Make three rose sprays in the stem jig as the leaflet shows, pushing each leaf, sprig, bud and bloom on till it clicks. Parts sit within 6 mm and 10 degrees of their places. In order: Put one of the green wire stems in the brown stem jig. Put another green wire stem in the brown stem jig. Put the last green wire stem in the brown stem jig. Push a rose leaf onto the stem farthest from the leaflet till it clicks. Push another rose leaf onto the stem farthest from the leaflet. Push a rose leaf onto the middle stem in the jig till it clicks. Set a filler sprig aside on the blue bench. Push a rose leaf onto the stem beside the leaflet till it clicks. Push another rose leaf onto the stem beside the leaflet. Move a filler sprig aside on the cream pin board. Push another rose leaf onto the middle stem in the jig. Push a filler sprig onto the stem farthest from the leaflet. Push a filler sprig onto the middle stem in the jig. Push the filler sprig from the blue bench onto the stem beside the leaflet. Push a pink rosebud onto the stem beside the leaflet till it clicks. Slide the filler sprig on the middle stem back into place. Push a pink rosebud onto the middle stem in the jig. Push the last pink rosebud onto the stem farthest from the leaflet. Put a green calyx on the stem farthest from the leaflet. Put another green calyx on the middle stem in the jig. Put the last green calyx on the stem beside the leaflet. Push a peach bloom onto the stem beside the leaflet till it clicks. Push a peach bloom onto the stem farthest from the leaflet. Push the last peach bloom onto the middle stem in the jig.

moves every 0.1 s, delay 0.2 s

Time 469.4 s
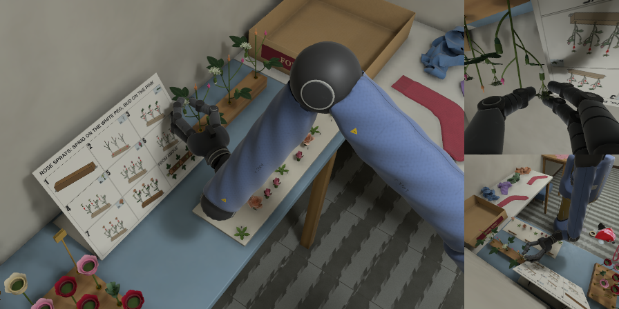C552 R468743481451495587414490451016t500478676i515520677m485512679e542642402

Ri500499500
R502496499t500502499m500495498
hold
hold
hold
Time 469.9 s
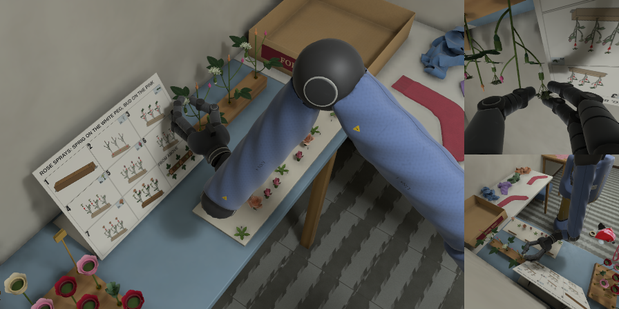C552 R468742482451495587413490451016t500477676i515520677m485511679e543641402

hold
R501502499
R502505500
R502504501498500503500
R503502501496500504500
R502502503493500498500t500503500m500494498
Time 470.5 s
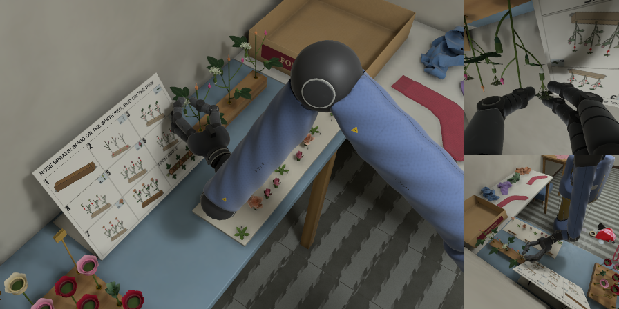C552 R468743482451495587414489451016t500477676i515520677m485512679e542642403

R499501503493500491500t500504499
R498503500500500489500i500497499m500493497e513497515
R498505496509499490500
R500505495512499496500
R503504496511500503500m500493497e457531471
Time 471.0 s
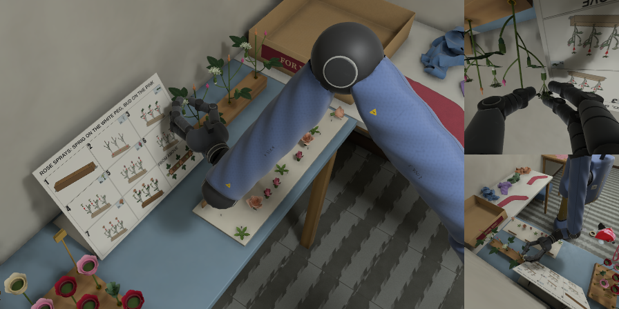C552 R467744481451501587413497451016t500478676i515521678m485512679e547639407

R504504497508500506500e455530460
R504503498504500507500e464524463
R506502500497500511500e481514482
R507502503491500512500e500499500
R506501505488500505500t500504499m500493497e520481513
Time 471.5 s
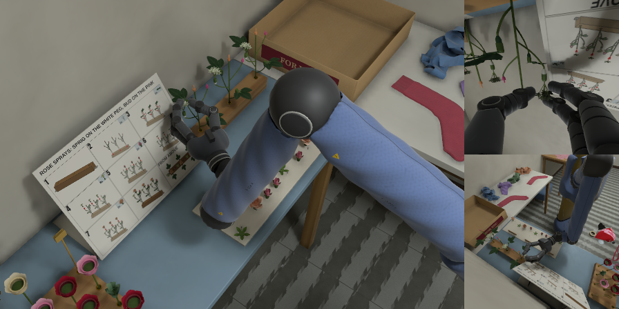C552 R469744481451488587414488450016t500478676i515521677m485513679e532649392

R503500506487500499500e533469517
R501501503492500494500e525479515
R499502498502500491500e506501513
R498503496506500492500e495512511
R499503498504500496500i500496499e495511507
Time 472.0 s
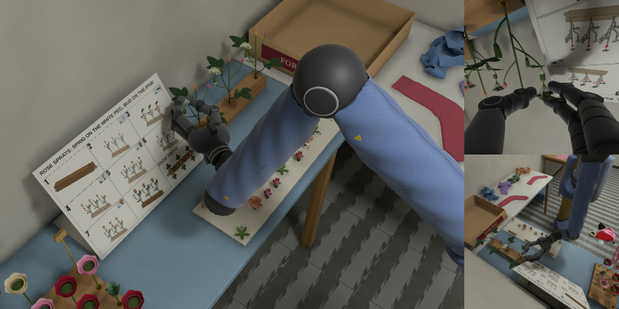C552 R468744482451499587414486451016t500479676i515521677m485514679e541639397

hold
hold
hold
hold
R503501500e501504510
R503500500e505504517
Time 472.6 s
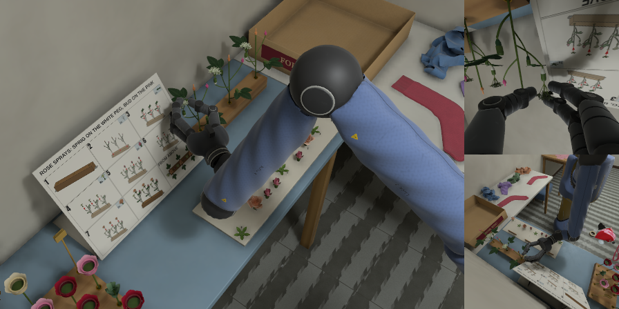C552 R468744482451497587413490451016t500479676i515521677m485513679e541641398

R503498501e508504520
R502496500e508503518
R502495500e505502512
R502495499e502502506
R501495498501500499500
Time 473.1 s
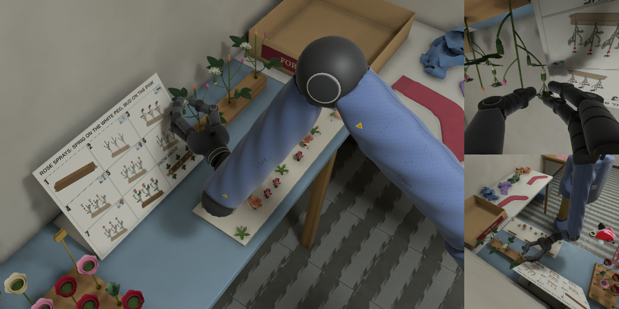C552 R468743482451498587413490451016t500478676i515520677m485513679e545641405

hold
hold
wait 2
R502500500
R502502499
R502503499
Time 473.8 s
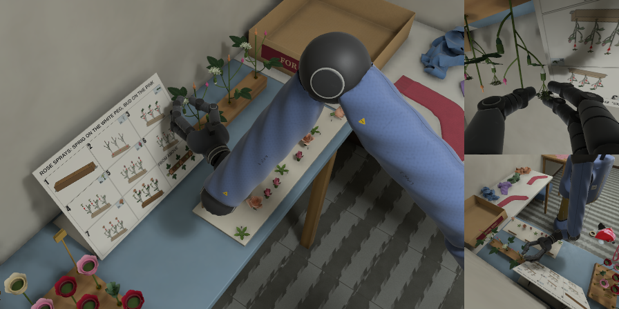C552 R468743482451498587413491451016t500478676i515520677m485512679e545640405

R501502500
R501501500
hold
hold
hold
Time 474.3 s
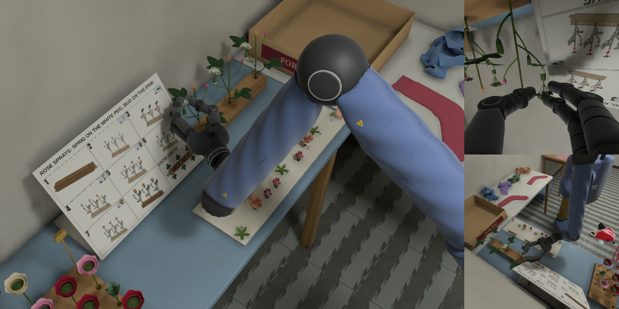C552 R468744482451497587413491451017t500478677i515520678m485513679e544641405

Rt500502500i500499500m500497499
Rt500499500i500499500m500499500
Rt500498500i500502500m500501500
Rt500497500i500503500m500503500
Rt500496500i500504500m500504500
Rt500492500i500508500m500512499
Rt500495500i500510500m500517498
Ri500510500m500518498
Ri500503500m500514498
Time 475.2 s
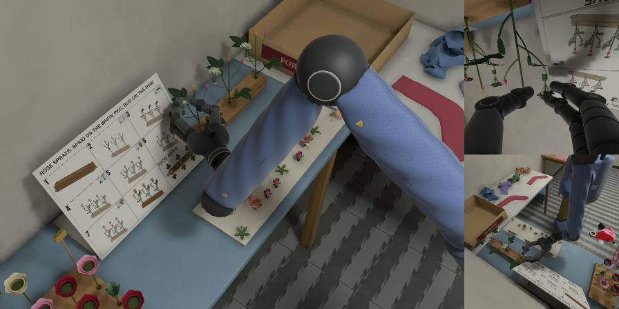C552 R468744482451497587413491451033t500470677i515529678m485523678e544642405

Ri500497500m500505499
Rm500497500
Rm500494501
R503498497
R505498494
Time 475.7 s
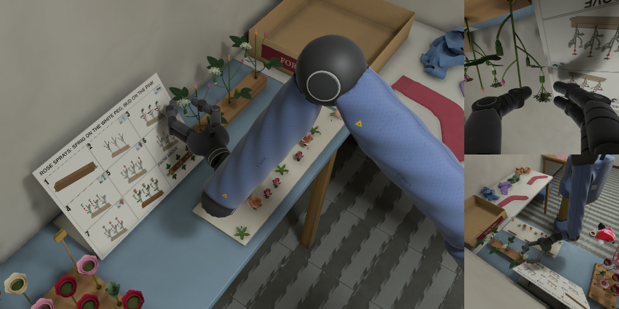C552 R468744482451497587413491451038t500470677i515529678m485532677e544642405

R507498489
R509498483
R511498480e488502483
R512499479e485501474
R512499481499498500500e491498479
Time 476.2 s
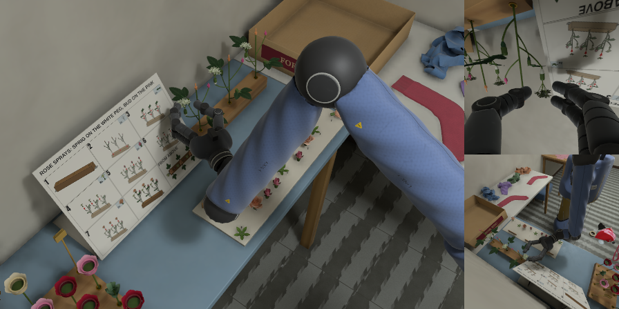C552 R471744477451498587413491451037t500470677i515529678m485529678e542640401

R513500483498495499500
R513500489496492498500e519484510
R510501495494489496500e534476520
R509500499493487496500e546470524
R508500498494488496500e551469526
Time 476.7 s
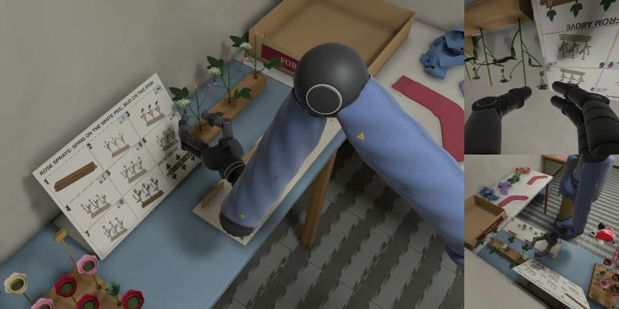C552 R477745469443502582418491444037t500470677i515529678m485529678e548633398

R508500497495489496500e552473526
R507501498495491496500e551477526
R506500498495491497500e551479526
R506500498495491497500e549483524
R506499498496491496500e545486520
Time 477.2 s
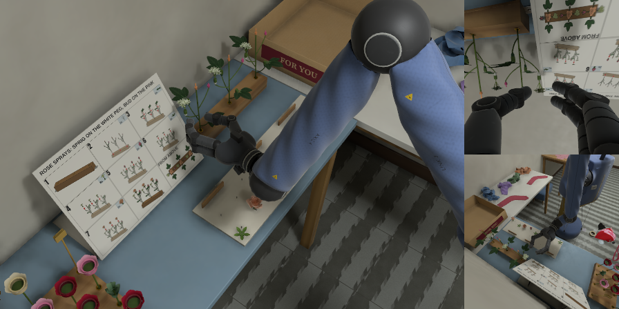C552 R480746468430513570429491430037t500470677i515529678m485529678e572620410

R506499497496490496500e541489518
R506499497495489496500e537493518
R506498498495489496500e534496520
R506498498496489496500
R508499498496486494500
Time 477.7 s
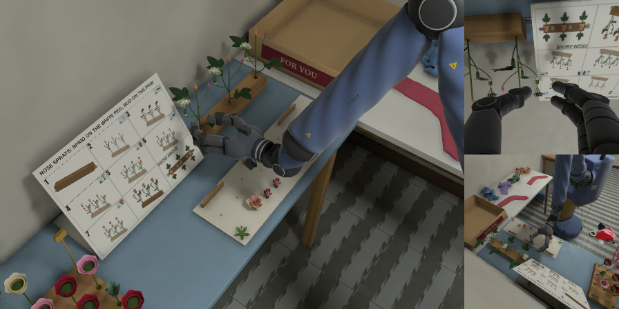C552 R482747468421522557440490421037t500470677i515529678m485529678e592615419

R510500499494481491500
R512498499494477490500e538501519
R512498499494475489500e532502516
R512499498495475488500e535505520
R513499499496475487500e544510528
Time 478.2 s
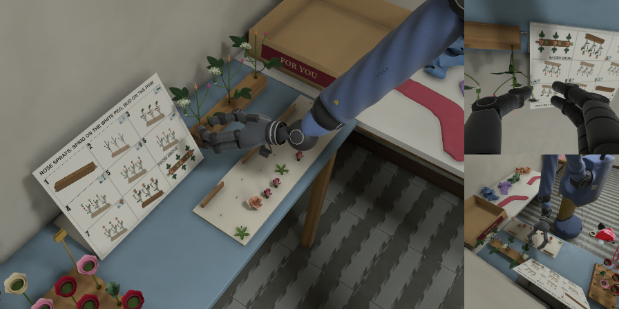C552 R487748466412538530464489407037t500470677i515529678m485529678e609613426

R515500499497475487500e546516532
R515500499498475487500e541519531
R514500498499474486500e531520528
R513500498500474485500e509514518
R513499498502474485500e486506505
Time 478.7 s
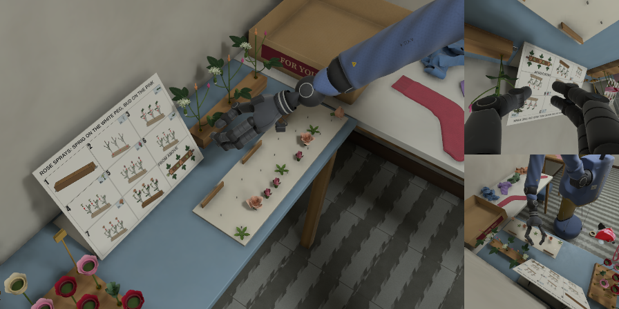C552 R494750465421559486509489401037t500470677i515529678m485529678e630619439

R511499497504473485500e470502499
R511500497505472485500e462502496
R511501497506472486500e456501493
R513502496508471486500
R514501495509470487500
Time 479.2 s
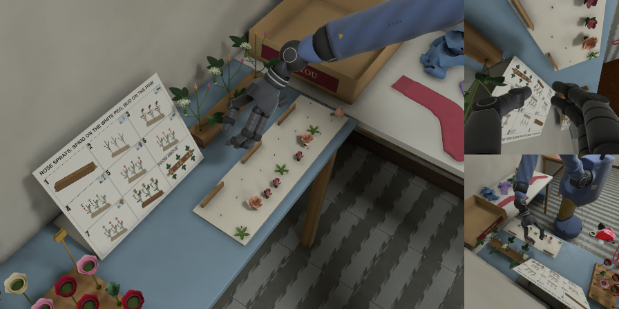C552 R500751463448577462547489413037t500470677i515529678m485529678e618618436

R514502495511470488500e448497476
R513502495513469489500e453496473
R513503494513472490500e469497478
R513504495511477493500e489499491
R513504495509480495500e501501501
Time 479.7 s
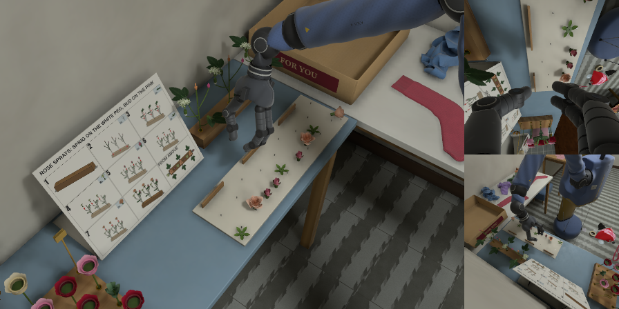C552 R508754461489592463586490449037t500470677i515529678m485529678e598614421

R519507493508484496500e505501505
R528516490506490496500e509501507
R534525488504495498500e515505515
R537532488e524513528
R532530490501499499500e525518534
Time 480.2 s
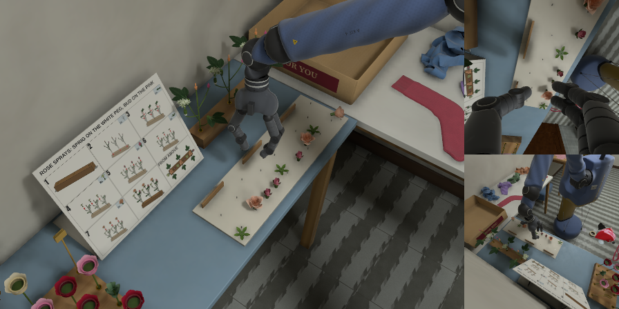C552 R518760458502596473595490469037t500470677i515529678m485529678e605613424

R523524493e519519531
R513514495e509514521
R506505497
R502499498
hold
